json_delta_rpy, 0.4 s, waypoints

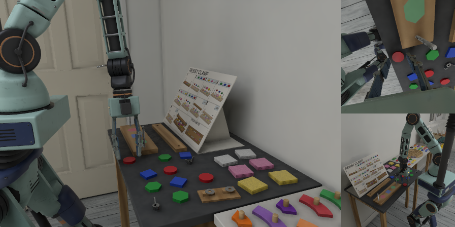R 285 112 37, 3 -17 -98, 97 23 -1, 56. Base. Camera 355 -714 386, 9 96 -26, 99 -10 -3

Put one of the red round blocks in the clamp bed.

{"arm": {"position": {"x": 0.4, "y": 0.2, "z": -9.6}, "rotation": {"roll": 0.1, "pitch": -0.2, "yaw": 0.0}}}
